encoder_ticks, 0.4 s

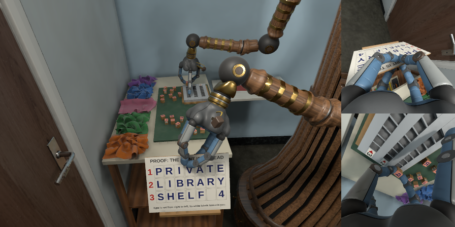R joints 86 17 -77 96 9 -90 -10, 584 -476 862, 14 -15 -98, 99 7 13, 19, tips 0 -19 179, 139 0 164, 0 19 179, -139 0 164. L joints -49 -11 49 125 -19 -88 -141, 587 402 1028, 48 43 -76, 58 49 65, 4, tips 0 11 175, 11 0 175, -1 -12 176, -11 -1 175. Torso joints 557. Base. Camera 575 835 1484, 9 -83 -55, -100 -6 -8
3023,2243,1169,3143,2155,1020,1930,19,0,-19,179,139,0,164,0,19,179,-139,0,164,1490,1922,2605,3472,1832,1050,444,4,0,11,175,11,0,175,-1,-12,176,-11,-1,175,557,0,0,2048

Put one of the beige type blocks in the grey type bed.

3025,2236,1170,3123,2155,1042,1925,4,0,-17,178,141,0,163,0,16,177,-141,0,163,1490,1922,2605,3473,1831,1050,444,0,-3,-11,158,-22,-16,147,9,24,145,24,9,146,557,0,0,2048
